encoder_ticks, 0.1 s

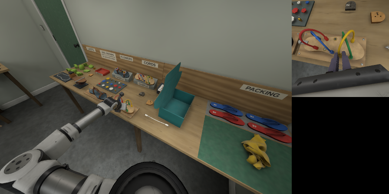R joints -86 85 101 110 113 47 156, 767 220 69, 59 -8 -80, -13 -99 0, 11. Torso joints 665. Base. Camera 253 5 663, 74 5 -67, 6 -100 0
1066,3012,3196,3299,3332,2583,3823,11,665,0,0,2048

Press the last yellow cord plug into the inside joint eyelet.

1066,3010,3199,3296,3334,2580,3825,0,665,0,0,2048
